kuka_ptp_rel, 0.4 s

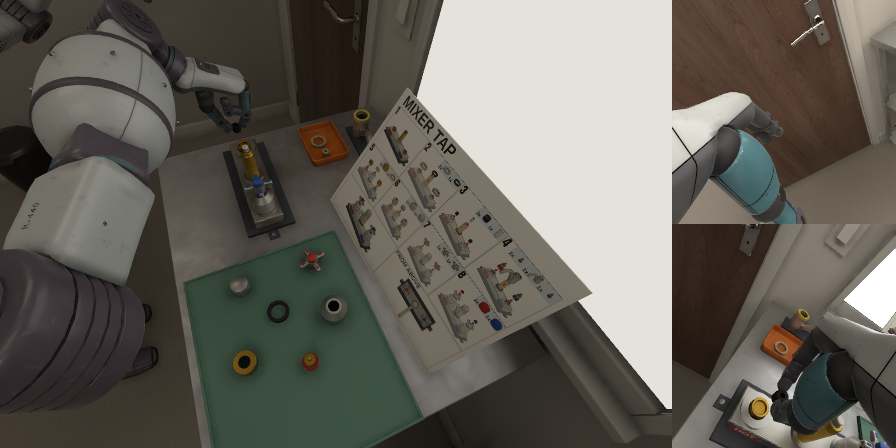R joints 142 35 -93 116 66 -85 85, 725 -12 130, 3 0 -100, 100 -4 3, 4, tips 22 41 153, 24 75 155, 9 55 79. L joints 91 67 -19 108 69 -97 24, 705 476 204, 0 0 -100, -100 0 0, 119, tips 22 14 152, 30 -130 154, 6 -130 154. Torso joints 278. Base. Camera 691 -611 618, 23 47 -85, 91 -41 2

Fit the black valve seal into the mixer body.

R: PTP_REL {A1 -1.99, A2 -0.49, A3 -1.44, A4 0.41, A5 -2.72, A6 0.92, A7 1.60}
R: GRIP(0.0)
L: PTP_REL {A1 -0.26, A2 0.11, A3 0.08, A4 -0.03, A5 0.06, A6 0.20, A7 -0.06}
